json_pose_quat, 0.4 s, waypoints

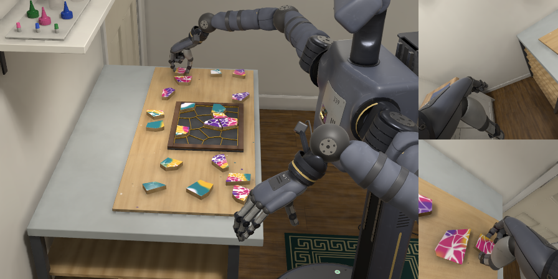R 413 -779 870, 0 0 -100, 90 -44 0, 22, tips 15 21 124, 15 71 126, 7 43 74, -10 40 66, -22 39 60. L 421 384 1079, 0 0 -100, -100 0 0, 96, tips 15 12 123, 21 -106 124, 4 -106 125, -13 -107 122, -28 -104 102. Base. Camera 726 1244 1867, -17 -82 -54, -98 20 1
{"right": {"position": [0.413, -0.779, 0.870], "rotation": [0.001, -0.850, -0.527, 0.000], "gripper": 0.022, "thumb": [0.015, 0.021, 0.124], "index": [0.015, 0.071, 0.126], "middle": [0.007, 0.043, 0.074], "ring": [-0.010, 0.040, 0.066], "little": [-0.022, 0.039, 0.060]}, "left": {"position": [0.421, 0.384, 1.079], "rotation": [0.000, 0.707, -0.707, -0.001], "gripper": 0.096, "thumb": [0.015, 0.012, 0.123], "index": [0.021, -0.106, 0.124], "middle": [0.004, -0.106, 0.125], "ring": [-0.013, -0.107, 0.122], "little": [-0.028, -0.104, 0.102]}, "base": [0.000, 0.000, 0.000]}

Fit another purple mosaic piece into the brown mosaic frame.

{"right": {"position": [0.412, -0.779, 0.880], "rotation": [0.000, -0.849, -0.529, 0.000], "gripper": 0.005, "thumb": [0.015, 0.032, 0.122], "index": [0.016, 0.058, 0.123], "middle": [0.007, 0.043, 0.071], "ring": [-0.010, 0.040, 0.063], "little": [-0.021, 0.039, 0.057]}, "left": {"rotation": [0.001, 0.707, -0.707, 0.000]}, "base": [0.000, 0.000, -0.001]}
